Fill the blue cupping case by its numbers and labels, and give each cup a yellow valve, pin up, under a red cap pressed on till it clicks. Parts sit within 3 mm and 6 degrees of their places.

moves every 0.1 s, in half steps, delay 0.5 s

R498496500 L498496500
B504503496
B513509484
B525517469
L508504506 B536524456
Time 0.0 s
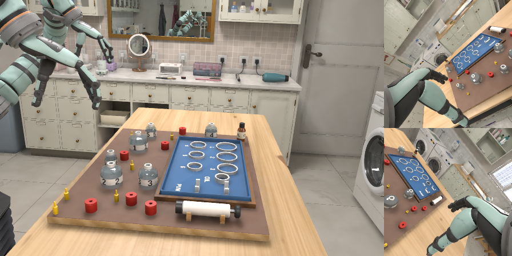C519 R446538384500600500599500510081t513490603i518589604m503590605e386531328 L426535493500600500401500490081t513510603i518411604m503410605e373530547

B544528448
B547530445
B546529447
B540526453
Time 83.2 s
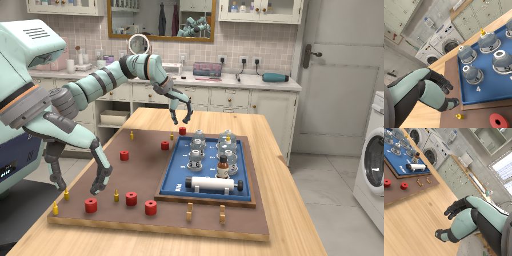C519 R460560352500600500600500507035t513516604i518563605m503563605e376548324 L491584501502600500411502454020t513477605i518444605m503445605e440548559

hold
hold
L498516500t500495500i500505500m500505500
L498534498
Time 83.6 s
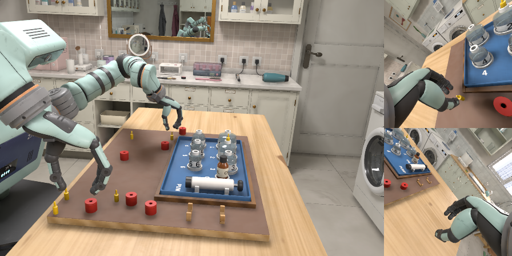C519 R460560352500600500600500507035t513516604i518563605m503563605e376548324 L486590505500600500419500442020t513477605i518444605m503445605e438549561

L498530498t500495500i500506500m500505500
L498516500t500495500i500506500m500505500
L498506502t500495500i500506500m500505500
Lt500495500i500506500m500505500
Lt500500499i500501500m500505500
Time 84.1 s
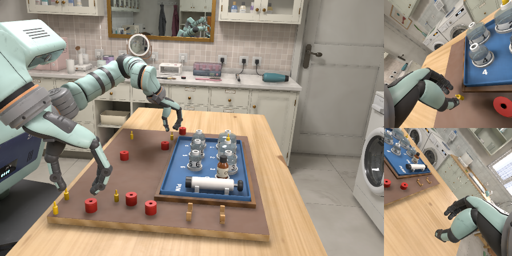C519 R460560352500600500600500507035t513516604i518563605m503563605e376548324 L486593505500600500419500442016t513475605i518446606m503447605e439550561

L498496500t500496499i500504499m500501500
L500486500500502500500t501492497i499507497m500500499
L506470497500506500500t501488496i499509496m500501498
L525456488500512498500i499508497
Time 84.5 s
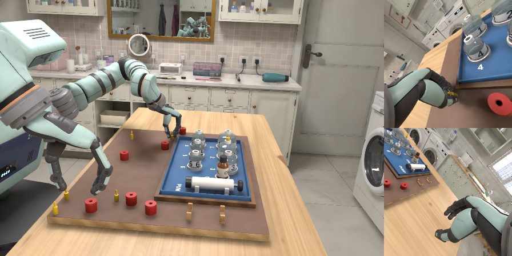C519 R460560352500600500600500507035t513516604i518563605m503563605e376548324 L486597505500600500419500442005t513471605i518452606m503453605e439551561

L548448477500518498500
L566448472502522498500t502490497i500508497
L575452467502524496500
L579458464499526494500
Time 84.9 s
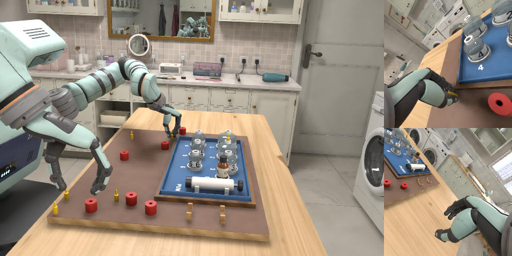C519 R461560352500600500600500507035t513516604i518563605m503563605e376548324 L487596505500600500418500442003t512470605i518453606m503455605e439551561

L579460466499526494500
L579462466502526496500
L579466464502526496500
L577476465499524494500
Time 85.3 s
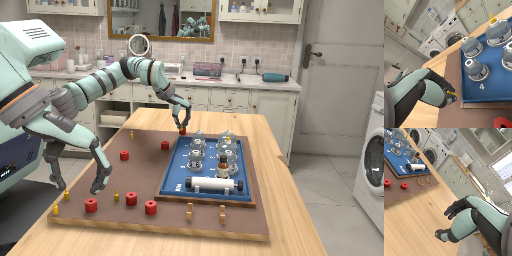C519 R460560352500600500600500507035t513516604i518563605m503563605e376548324 L497586500501600501412501453002t512468604i518453606m503455604e443549557

L571488469499520494500
L548502481502516496500t503491497i498509497
L523510490500510496500
L508508497500504496500
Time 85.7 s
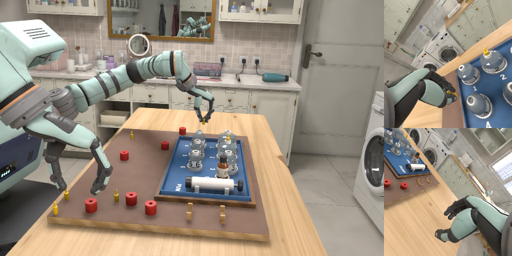C519 R460560352500600500600500507035t513516604i518563605m503563605e376548324 L517576492503600501404503473001t512468604i519453606m503455604e453552544

hold
hold
hold
L498506498
